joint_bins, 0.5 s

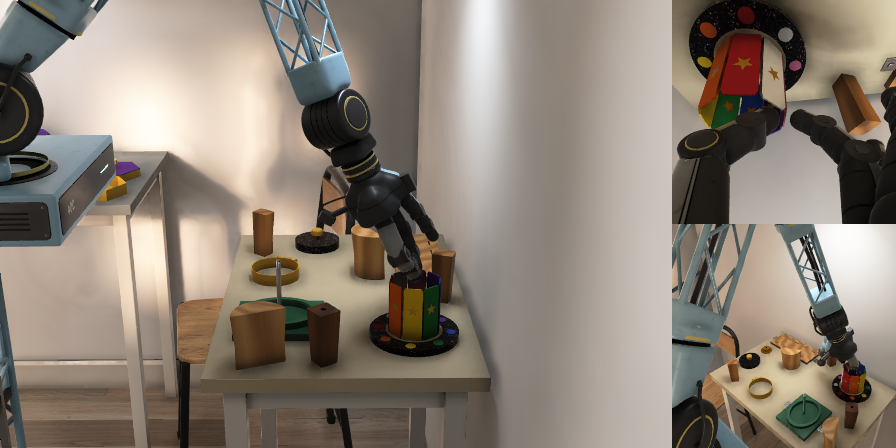R joints -22 37 -20 126 134 12 155, 700 39 911, 46 0 -89, 14 99 7, 10, tips 0 -17 176, 30 100 174, 0 16 178, -30 100 173. Torso joints 555. Camera 561 -1280 1462, 1 94 -34, 100 -1 -1

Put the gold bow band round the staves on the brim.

135 121 137 129 127 120 125 25 128 128 128 128 140 119 128 128 128 128 138 120 128
